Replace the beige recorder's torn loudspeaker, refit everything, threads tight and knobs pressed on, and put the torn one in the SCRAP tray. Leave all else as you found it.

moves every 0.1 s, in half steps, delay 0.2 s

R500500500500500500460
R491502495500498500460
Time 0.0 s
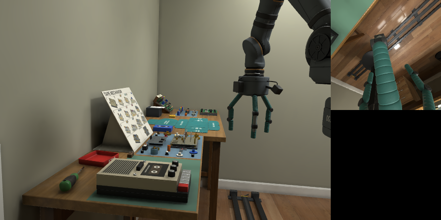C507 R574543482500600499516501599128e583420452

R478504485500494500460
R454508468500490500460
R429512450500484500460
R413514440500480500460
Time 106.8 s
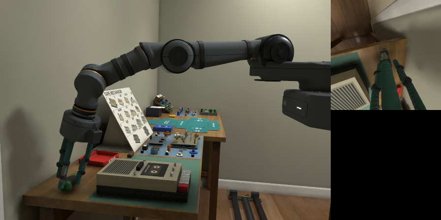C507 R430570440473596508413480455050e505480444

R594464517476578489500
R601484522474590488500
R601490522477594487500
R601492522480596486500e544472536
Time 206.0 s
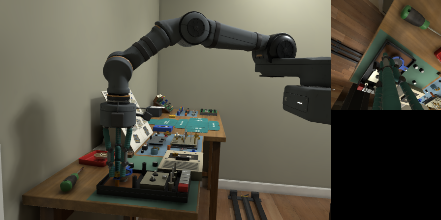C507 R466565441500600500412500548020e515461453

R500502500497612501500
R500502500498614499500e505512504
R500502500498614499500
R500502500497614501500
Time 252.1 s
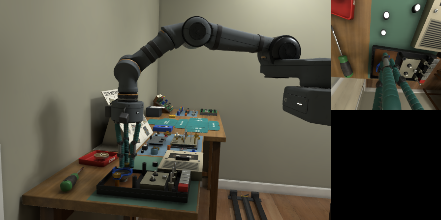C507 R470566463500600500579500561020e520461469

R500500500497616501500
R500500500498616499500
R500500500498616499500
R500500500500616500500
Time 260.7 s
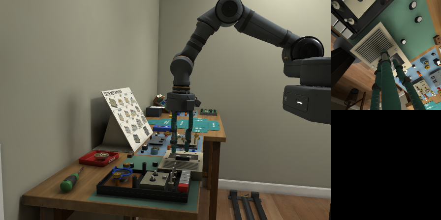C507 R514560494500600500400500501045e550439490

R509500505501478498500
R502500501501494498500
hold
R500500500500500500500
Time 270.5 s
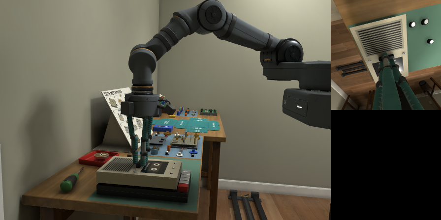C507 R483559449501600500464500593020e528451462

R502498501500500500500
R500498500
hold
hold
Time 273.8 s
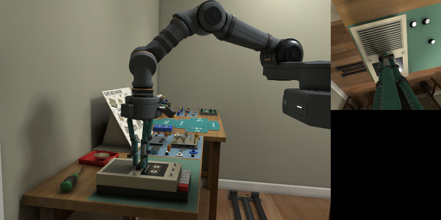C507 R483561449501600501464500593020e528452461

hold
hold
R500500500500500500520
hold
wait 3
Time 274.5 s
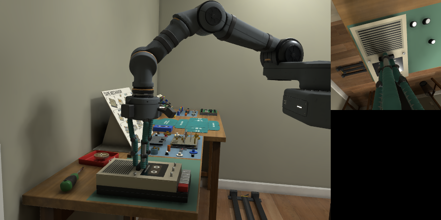C507 R483561449501600500464500593020e528452461

hold
hold
hold
hold
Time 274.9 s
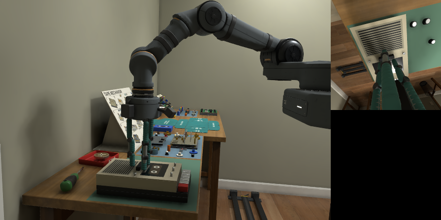C507 R483561449501600500464500593041e528452461

hold
R498482499500498500500
R492466497499490502509
R465470491502462505500
R433484484507432511500
R414496479510414512500
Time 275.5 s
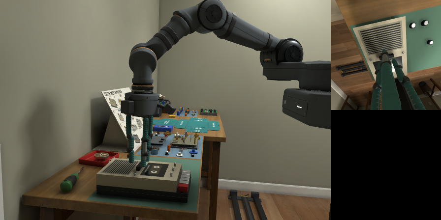C507 R482557449500600500461500592041e529449462

R410500478512410513500e465532474
R410500478514410514500
R411500480519410513500
R410500478521410512500
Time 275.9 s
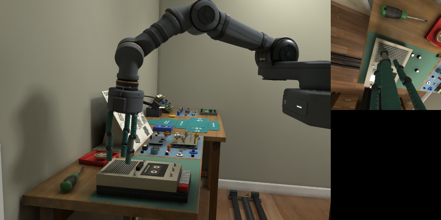C507 R465555445491600503417491554049e522453457

R411502476523410513500
R413508481524414511500
R418516485524424511500
R443528492514454507500
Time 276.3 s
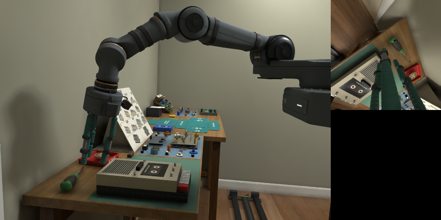C507 R446555440480598507403481487049e513459450

R471534498507482505500
R488522504
hold
hold
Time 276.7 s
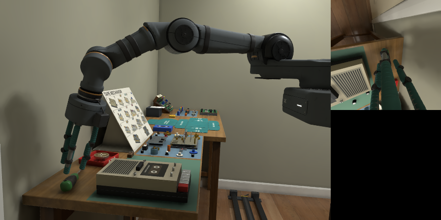C507 R433561439473596509415481450049e507468445

hold
hold
hold
hold
R497514501501498498500
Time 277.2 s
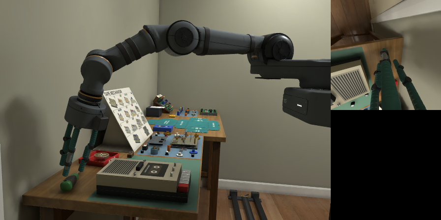C507 R433562439472596509416480450050e507469445

R493532502501496498500
R490544503499496497500
R488548504
R488542504500498500500
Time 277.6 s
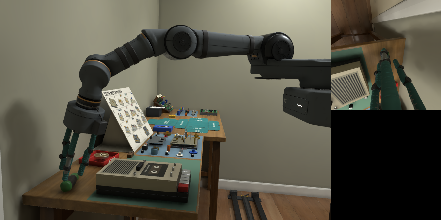C507 R432566439473596509416481449049e506472444

R491532501
R496518500
R497506501
hold
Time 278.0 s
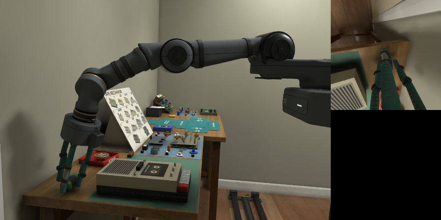C507 R430575440474596508417481448049e504481443

R500500500500500500465
R500500500
hold
hold
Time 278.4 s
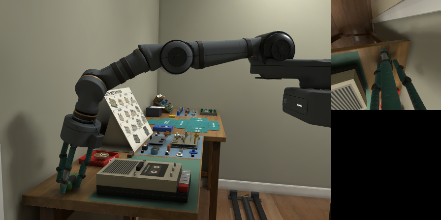C507 R430575440473596508417481448046e504482443

hold
hold
hold
hold
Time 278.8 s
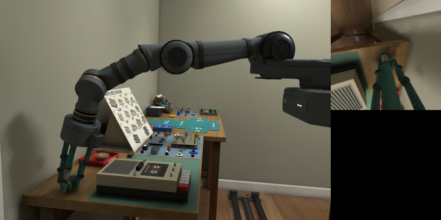C507 R430575440473596508417481448040e504482443

R505478498500502500500
R515454499502506501500
R532428512504530500500
R547414524509558499500
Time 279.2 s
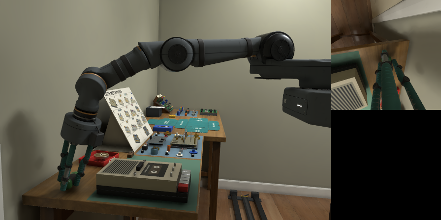C507 R430572440473596508416481449040e504480443

R551422534515580501500
R552440543519594507500
R552448549524600515500e507488464
R552448549528600523500e505502463
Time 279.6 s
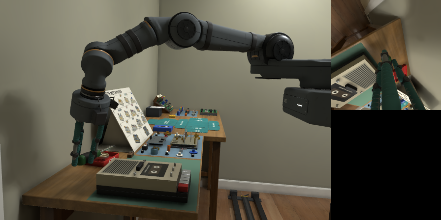C507 R440555446480594527402482491040e508465441

R552446549531596533500e504502465
R552444549534592540500e502504467
R553444547538588546500e507512470
R555444548541584551500e505512474
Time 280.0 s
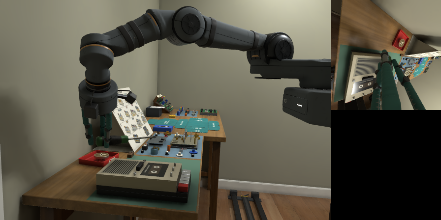C507 R452544456492583556425458552040e509463435

R555444548543578558500e502512477
R553444547545570563500e501516481
R553444547549564569500e503522486
R556444546550558572500e503522492
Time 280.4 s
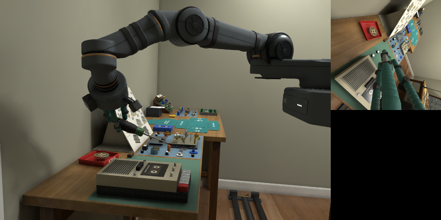C507 R463531467503561579488422561040e511464430

R556444546553550577500
R553448547554542579500
R552466545554534579500
R546494538550526574500
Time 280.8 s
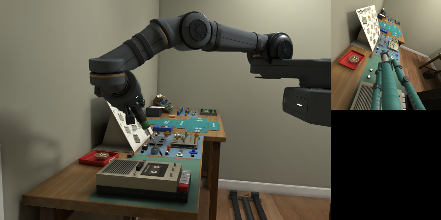C507 R475519477512532594554419521040e512467429

R528546523535516545500
R510586508513506516500
R503578499e501576496
R501548498e506548500
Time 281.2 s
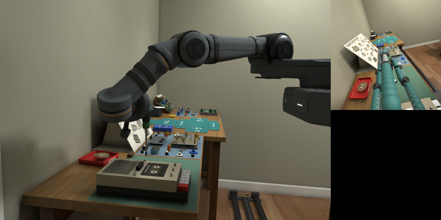C507 R483522484519508598584448488040e512478430

R501528503
R499520502
R498512499
hold
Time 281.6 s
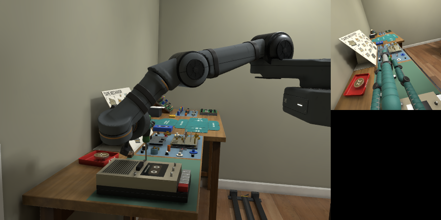C507 R483533484518508598585448489040e512490430

R500504500
hold
hold
hold
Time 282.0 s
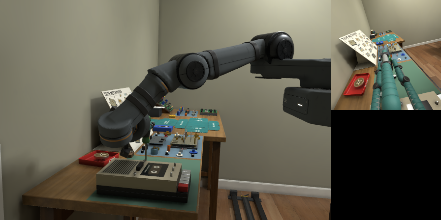C507 R482533483518508598585448489040e512492429

R501504498493500502500
R500504496484500503500
R498504493473500505500
R500506489461500507500
R499506491454500509500
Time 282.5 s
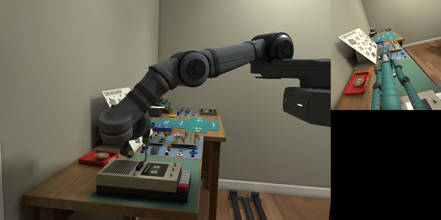C507 R482533483518512598585448491040e513489430

R499506497450500509500
R499508502447500510500
R500508504445500510500e545460574
R500510504445500510500
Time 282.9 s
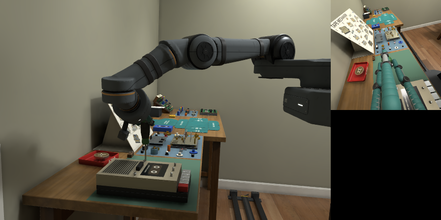C507 R482533481516543589588453507040e519477439

R500510504447500510500
R499512504447500510500
R498512506448500509500
R500512506452500508500
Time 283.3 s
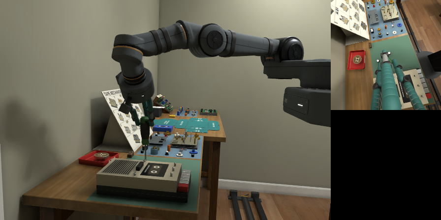C507 R483533481511575565591466524040e528469454

R500512506459500508500
R500512506468500507500
R498510506479500505500
hold
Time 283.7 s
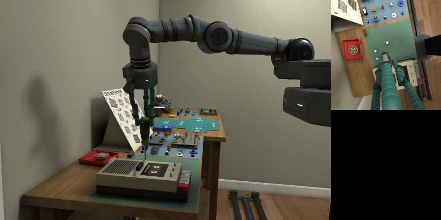C507 R483534482506593535593482532040e535465468

R497508501497500501500
hold
hold
hold
